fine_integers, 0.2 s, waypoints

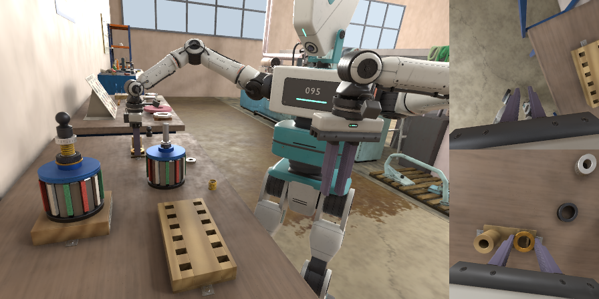R 346 -638 25, 0 0 -100, 65 76 0, 55. L 476 154 157, 0 0 -100, 59 -80 0, 22. Base. Camera 1049 208 419, -81 -48 -33, -53 85 6
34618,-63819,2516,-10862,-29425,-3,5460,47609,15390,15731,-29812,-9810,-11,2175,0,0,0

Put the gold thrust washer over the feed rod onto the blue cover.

34717,-63674,4729,-10862,-29438,-4,4460,47603,15397,15738,-29805,-9813,-1,2175,-4,-3,3
